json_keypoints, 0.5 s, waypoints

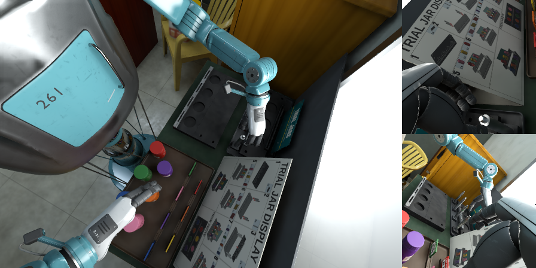R 318 -142 1088, 11 33 -94, 29 89 34, 96, tips 15 -12 123, 21 106 124, 4 106 125. L 502 202 1002, 0 0 -100, -67 74 0, 34, tips 15 -22 124, 21 -71 125, 4 -71 125. Base. Camera 425 -88 1578, -10 35 -93, 89 45 7
{"right": {"points": [305.7, -181.6, 1201.0, 301.5, -194.1, 1068.4, 335.3, -90.5, 1108.3], "thumb": [15.0, -11.9, 123.1], "index": [21.2, 105.6, 124.2], "middle": [4.1, 106.2, 125.3]}, "left": {"points": [502.3, 202.4, 1122.4, 483.9, 222.3, 1002.4, 520.0, 182.2, 1002.4], "thumb": [15.0, -22.1, 124.0], "index": [21.1, -71.1, 125.3], "middle": [4.3, -71.0, 124.9]}, "base": [0.0, 0.0, 0.000]}

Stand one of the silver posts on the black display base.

{"right": {"points": [305.9, -181.4, 1201.0, 301.8, -194.3, 1068.4, 335.4, -90.5, 1108.0]}, "left": {"points": [501.3, 201.3, 1102.3, 484.1, 219.8, 982.4, 517.8, 182.5, 982.3], "thumb": [15.0, -24.1, 124.0], "index": [21.0, -69.6, 125.3], "middle": [4.3, -70.3, 125.0]}}
